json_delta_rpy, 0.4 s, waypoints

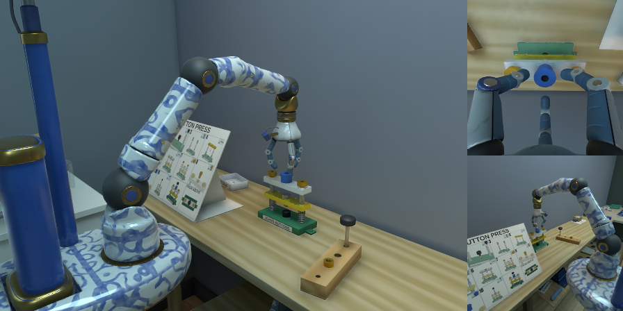R 596 -16 201, 0 -1 -100, 46 89 -1, 58, tips 0 -37 146, 32 19 147, -32 19 147. Base. Camera -277 -906 612, 57 77 -29, 80 -60 -3

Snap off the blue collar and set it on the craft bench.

{"arm": {"position": {"x": 0.0, "y": -1.6, "z": -25.7}, "grip": 0.32, "thumb": {"thumb_x": 0.0, "thumb_y": 6.6, "thumb_z": 0.0}, "index": {"index_x": -6.0, "index_y": -3.4, "index_z": 0.0}, "middle": {"middle_x": 7.1, "middle_y": -4.4, "middle_z": 0.0}}, "base": {"forward": -0.1, "left": 0.0, "turn_left": 0.0}}
